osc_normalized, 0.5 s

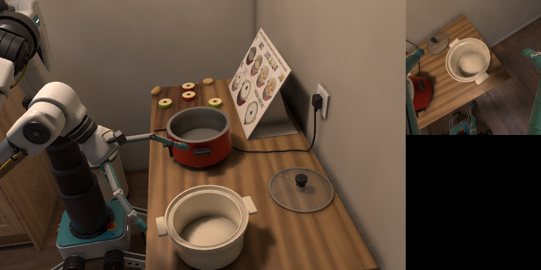R 370 -524 219, 54 -9 -84, -77 -45 -45, 175, tips 0 -125 183, 108 62 182, -108 62 182. Camera 456 -1147 807, 6 81 -58, 99 -13 -9

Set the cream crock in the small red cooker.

[0.263, -0.015, -0.130, 0.248, 0.263, -0.405, -1.00, 0.000, 0.000, 0.000, 0.000, 0.000, 0.000, 0.000, 0.000, 0.000]
